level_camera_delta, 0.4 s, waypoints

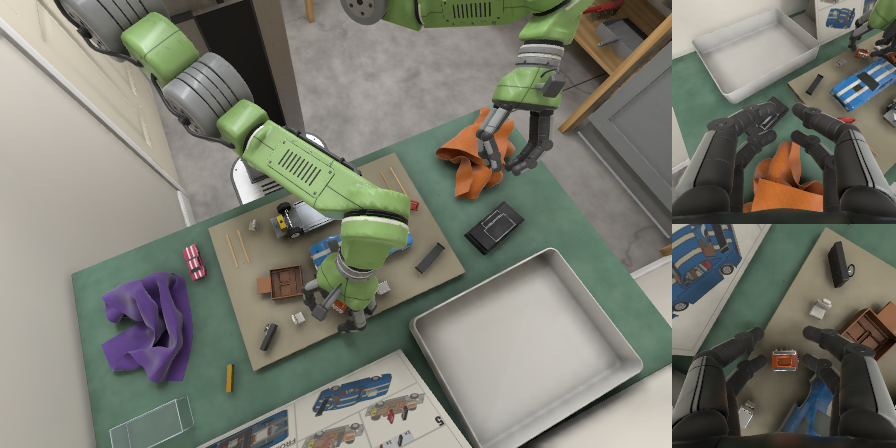R -23 596 56, -23 91 -33, -83 -1 56, 42, tips 18 -29 147, 18 29 146, -18 29 146, -18 -29 146. L 275 493 289, -14 67 -73, -98 0 19, 16, tips 18 16 147, 18 -16 146, -18 -16 146, -18 16 146. Base. Camera 643, -3 94 35, 100 3 0

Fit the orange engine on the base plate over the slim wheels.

R500504501500500500497t500503500i500498500m500498500r500502500 L500500500500500500499i500500500m500500500r500500500 B500500500
